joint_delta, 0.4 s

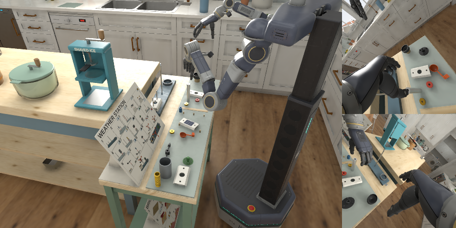R joints 41 74 -64 81 86 -68 -22, 584 -116 1118, 10 14 -98, 57 80 17, 96, tips 15 -12 123, 21 106 124, 4 106 125, -13 107 122, -28 104 102. L joints 36 31 -46 103 41 -89 -28, 485 124 982, 5 4 -100, -63 78 0, 71, tips 15 -4 124, 21 -89 126, 4 -89 125, -12 -90 121, -28 -92 108. Torso joints 657. Base. Camera -356 1167 1705, 56 -57 -61, -73 -69 -2

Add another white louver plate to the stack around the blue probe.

L479470472441550536370501t500501500i500500500m500501500r500500500l500500500 B500500500
